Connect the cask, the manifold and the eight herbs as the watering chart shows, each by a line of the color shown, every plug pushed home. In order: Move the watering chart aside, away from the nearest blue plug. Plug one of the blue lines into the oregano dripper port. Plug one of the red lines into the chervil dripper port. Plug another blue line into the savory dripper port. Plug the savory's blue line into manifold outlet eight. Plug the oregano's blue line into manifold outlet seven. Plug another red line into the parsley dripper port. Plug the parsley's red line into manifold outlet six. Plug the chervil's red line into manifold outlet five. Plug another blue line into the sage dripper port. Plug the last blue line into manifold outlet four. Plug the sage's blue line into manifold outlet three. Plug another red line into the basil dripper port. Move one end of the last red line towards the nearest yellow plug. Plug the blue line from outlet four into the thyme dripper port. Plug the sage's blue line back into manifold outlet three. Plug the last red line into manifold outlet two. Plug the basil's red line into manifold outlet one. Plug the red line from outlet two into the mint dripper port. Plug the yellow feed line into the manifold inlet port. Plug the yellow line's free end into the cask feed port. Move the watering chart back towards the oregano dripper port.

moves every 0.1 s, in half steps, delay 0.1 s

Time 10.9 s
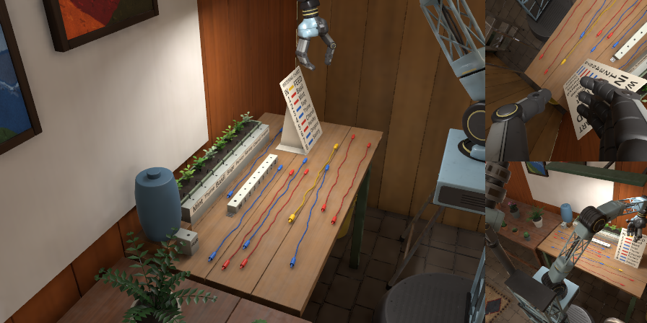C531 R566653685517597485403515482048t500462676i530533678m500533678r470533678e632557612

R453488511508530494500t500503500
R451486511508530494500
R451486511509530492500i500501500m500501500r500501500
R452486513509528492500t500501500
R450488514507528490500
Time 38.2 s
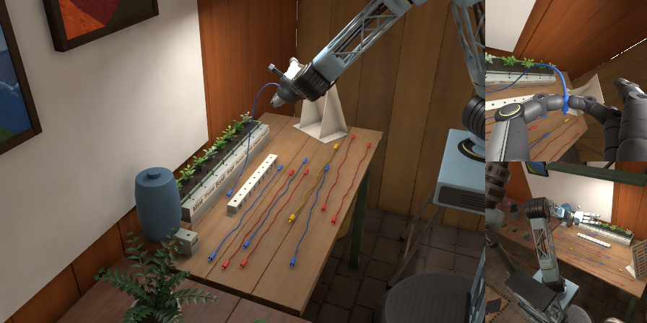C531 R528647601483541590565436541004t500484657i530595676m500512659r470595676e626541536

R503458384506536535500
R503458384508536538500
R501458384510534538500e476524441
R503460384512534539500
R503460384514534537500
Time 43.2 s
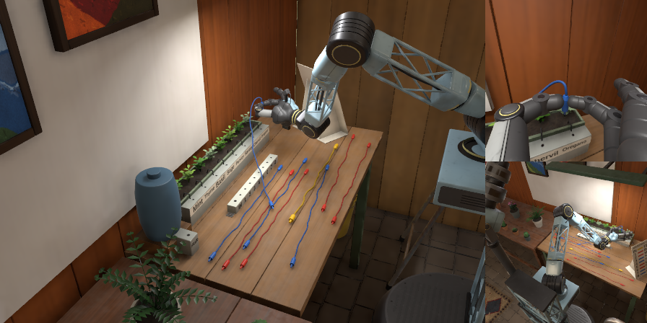C531 R512692672431500572572499569004t500484657i530595676m500512659r470595676e567596557

R496560534e486550556
R493534517500498500500
R497514503
R500498500
hold
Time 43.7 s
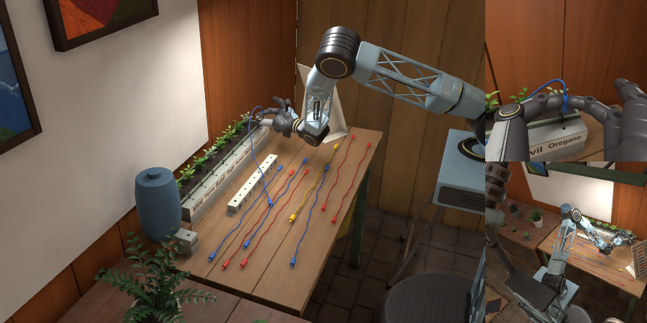C531 R511704680428500570570499572004t500484657i530595676m500512659r470595676e564607569

hold
hold
hold
R499520502
R497538503
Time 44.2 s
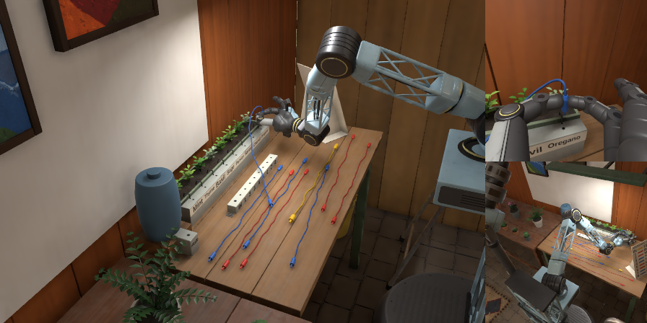C531 R512704680428500570570499572004t500484657i530595676m500512659r470595676e564607569

R497542503
R500530500
R502518501e492520498
R499510502e495512496
hold
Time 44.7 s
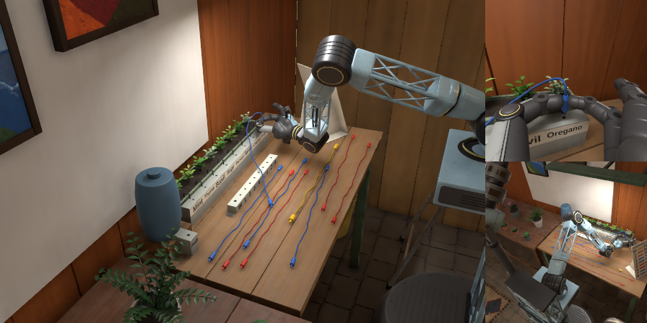C531 R511712681428500570570499572004t500484657i530595676m500512659r470595676e561614571

hold
hold
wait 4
R500508500
R498514501
R498514501
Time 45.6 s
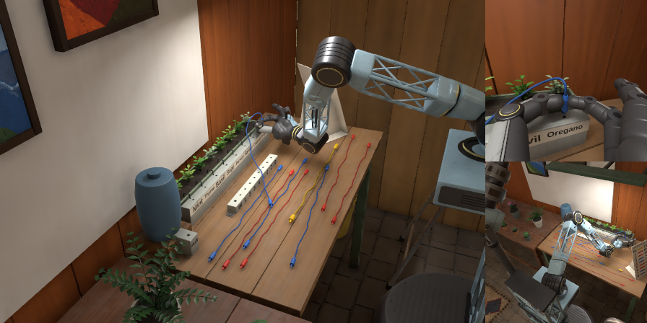C531 R511714681428500570570499572004t500484657i530595676m500512659r470595676e561615571

R498510501
R500508500
R500508500
R500508500t500512494m500478486
R501508498
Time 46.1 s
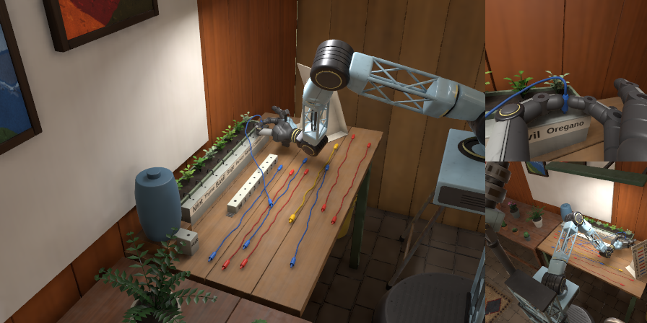C531 R511716681429500570570499571004t500484657i530595676m500512659r470595676e560618571

hold
R501506498
hold
hold
R500508500
R500512500
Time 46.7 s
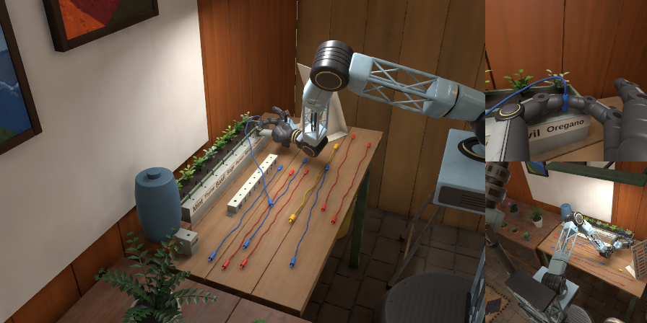C531 R511717681429500570570499571004t500484657i530595676m500512660r470595676e560618572

R500516500
R501518498
R501522498
R501524498
hold
